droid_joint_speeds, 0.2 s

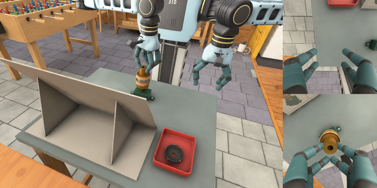R joints 97 9 -89 96 -83 91 18, 388 49 146, -1 -1 -100, -37 -93 1, 25, tips 18 -19 131, 19 21 131, -19 8 127, -19 -8 128. L joints 118 75 -110 125 -81 91 -35, 385 283 153, 0 0 -100, 10 -100 0, 56, tips 19 36 131, 19 -37 131, -19 -36 131, -19 37 131. Torso joints 656. Base. Camera 900 278 458, -70 -34 -63, -46 89 3

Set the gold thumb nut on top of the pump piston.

[0.07, -0.12, -0.07, -0.21, 0.07, -0.05, 2.08, 0.92, -0.001, -0.005, 0.001, 0.000, 0.014, 0.003, 0.000, 0.009, 0.005, 0.000, -0.005, 0.005, 0.00, 0.00, 0.00, 0.00, 0.00, 0.00, 0.00, 0.49, 0.000, 0.000, 0.000, 0.000, 0.000, 0.000, 0.000, 0.000, 0.000, 0.000, 0.000, 0.000, 0.000, 0.000, 0.000, 0.00]
